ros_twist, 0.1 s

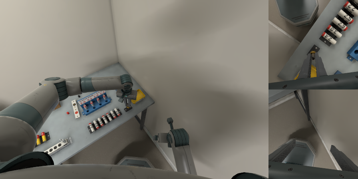R 328 -173 37, 21 1 -98, 5 -100 0, 128. L 539 90 68, 0 0 -100, 10 99 0, 14. Base. Camera 127 7 826, 59 5 -81, 9 -100 0

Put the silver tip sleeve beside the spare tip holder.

right_twist: {linear: {x: 0.000, y: 0.000, z: 0.000}, angular: {x: 0.00, y: 0.00, z: 0.00}}
right_gripper: {position: 0.128}
left_twist: {linear: {x: 0.001, y: 0.002, z: -0.010}, angular: {x: 0.00, y: 0.00, z: 0.00}}
left_gripper: {position: 0.000}
cmd_vel: {linear: {x: 0.000, y: 0.000}, angular: {z: 0.00}}
